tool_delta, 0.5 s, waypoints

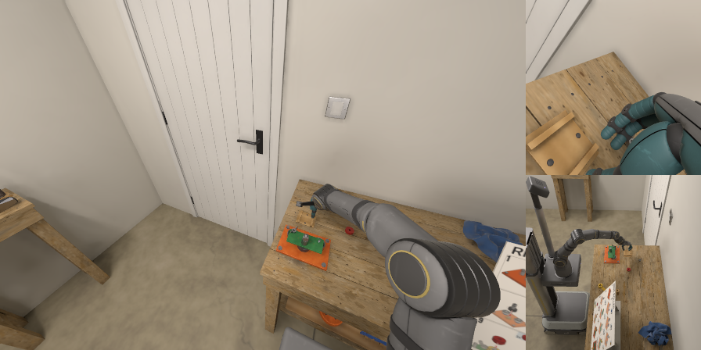R 212 566 498, -1 100 0, 26 1 96, 31, tips 12 17 105, 21 61 105, 5 61 105. Base. Camera 644, 0 60 80, 100 0 0

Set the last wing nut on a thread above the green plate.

R435599524499500576499t500500499i499500499m500500500 B500500500
